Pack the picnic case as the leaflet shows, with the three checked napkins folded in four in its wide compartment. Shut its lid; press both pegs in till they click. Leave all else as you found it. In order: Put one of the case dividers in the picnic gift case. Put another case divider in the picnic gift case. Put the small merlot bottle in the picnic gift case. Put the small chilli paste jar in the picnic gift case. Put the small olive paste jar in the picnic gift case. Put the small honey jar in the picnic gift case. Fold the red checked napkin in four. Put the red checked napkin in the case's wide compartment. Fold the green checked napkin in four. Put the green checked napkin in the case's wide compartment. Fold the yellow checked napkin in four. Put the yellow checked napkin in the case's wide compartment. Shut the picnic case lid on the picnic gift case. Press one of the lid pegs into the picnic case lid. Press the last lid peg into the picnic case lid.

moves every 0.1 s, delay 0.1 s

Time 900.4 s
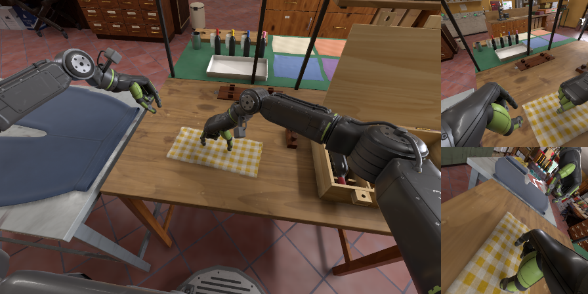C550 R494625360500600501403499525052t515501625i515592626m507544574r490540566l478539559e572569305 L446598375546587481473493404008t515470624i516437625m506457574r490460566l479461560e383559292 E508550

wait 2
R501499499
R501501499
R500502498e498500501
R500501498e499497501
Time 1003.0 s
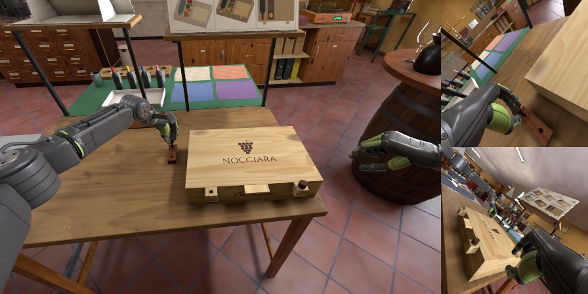C542 R591590341454582536436442550014t515526624i515567626m506543574r490540566l479539560e630568240 L450619394500600500468500405012t515466624i525439625m506439625r490458556l478458551e412564302 E494542

L499495498
L499496499
hold
L500498499
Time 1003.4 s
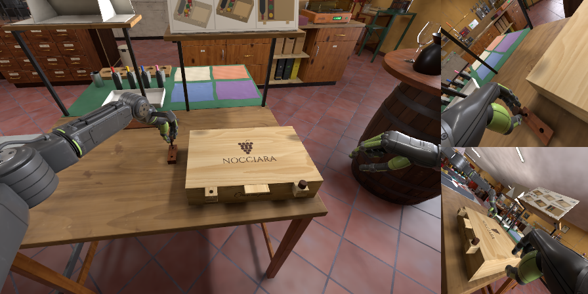C542 R591590341454582536436442550014t515526624i515567626m506543574r490540566l479539560e630568240 L450617394500600500468500405012t515466624i525439625m506439625r490458556l478458551e412563301 E494542

hold
hold
L499498499
L499493498
L500486497
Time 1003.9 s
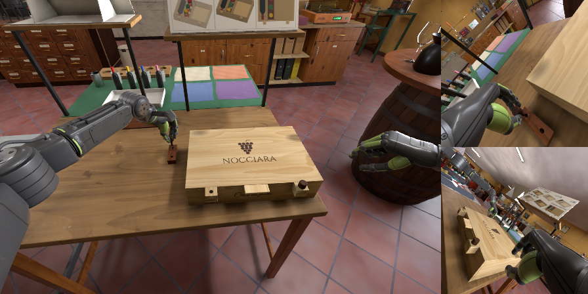C542 R591590341454582536436442550014t515526624i515567626m506543574r490540566l479539560e630568240 L450617394500600500468500405012t515466624i525439625m506439625r490458556l478458551e412563301 E494542

L501480495500501500500e495487498
L501476493
L503472491500501500500
L505472488500502500500
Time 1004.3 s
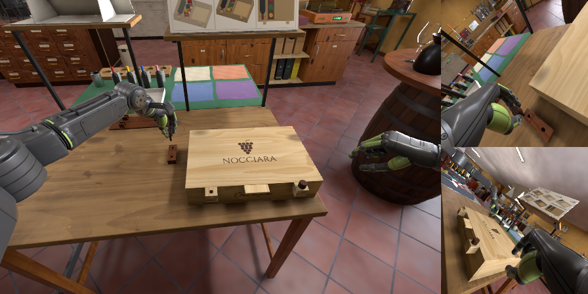C542 R591590341454582536436442550014t515526624i515567626m506543574r490540566l479539560e630568240 L451608392500600500467500405012t515466624i525439625m506439625r490458556l478458551e410558301 E494542

L508475483500504500500
L511479479500506500500
L513484476500506500500
L516487476500506500500
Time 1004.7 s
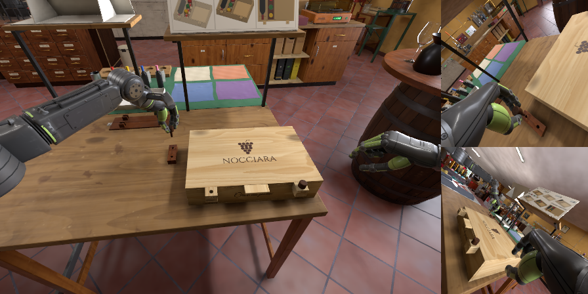C542 R591590341454582536436442550014t515526624i515567626m506543574r490540566l479539560e630568240 L455598385500600500461500408012t515466624i525439625m506439625r490458556l478458551e405554299 E494542

L518490475500505500500
L518491475499505500500e494493496
L517492475499505500500e494491495
L517494475500505499500
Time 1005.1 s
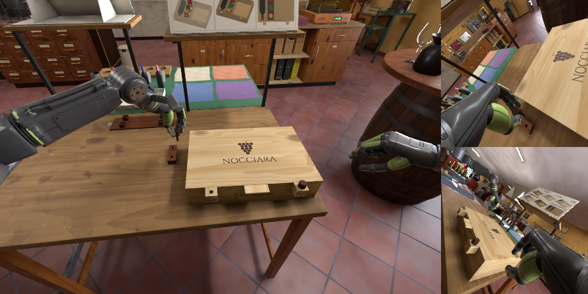C542 R591591341454582536436442550014t515526624i515567626m506543574r490540566l479539560e630568240 L463595374499600500454500411012t515466624i525439625m506439625r490458556l478458551e401552296 E494542

L518497473500505499500
L518495474500505500500
L517499473499505500500
L517500474500505500500
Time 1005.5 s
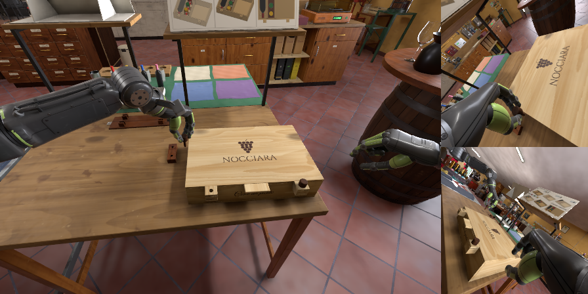C542 R590589341454582536436442550014t515526624i515567626m506543574r490540566l479539560e630568240 L471592363500600500447500415012t515466624i525439625m506439625r490458556l478458551e399548295 E494542

L517500473500505500500
L517500473500505500500
L516500473500505500500
L516500473499505500500
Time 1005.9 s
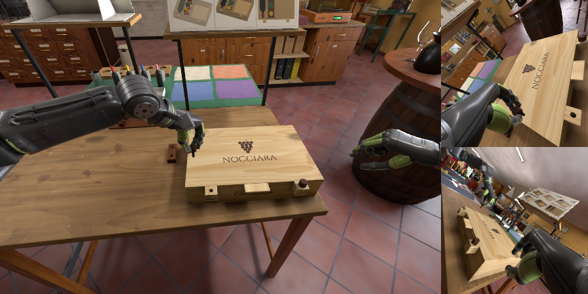C542 R590589341454582536436442550014t515526624i515567626m506543574r490540566l479539560e630568240 L479592352499600500441500419012t515466624i525439625m506439625r490458556l478458551e398548294 E494542

L516501473499505499500e501498501
L516502473500505499500e503498502
L516504473500505500500e505499503
L515507474500504500500
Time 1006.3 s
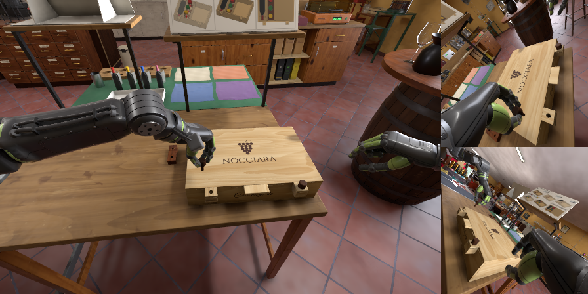C542 R590591342454582536436442550014t515526624i515567626m506543574r490540566l479539560e630568240 L486595340500600500435500424012t515466624i525439625m506439625r490458556l478458551e398549294 E494542

L512509479500503500500
L508511483500502500500t504473489m499516492r500499500
L505511488500502500500
L504507491
